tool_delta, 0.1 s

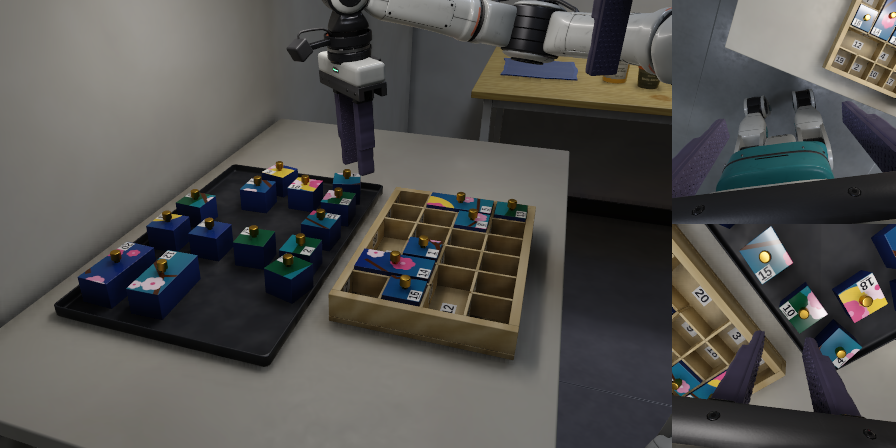R 33 372 896, 8 100 1, -45 3 89, 44. L 236 122 440, 0 100 0, -19 0 98, 128. Base. Camera 484, 0 48 88, 100 1 0

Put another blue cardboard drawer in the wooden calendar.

R525518509498495504500 L500500500500500500500 B500500500
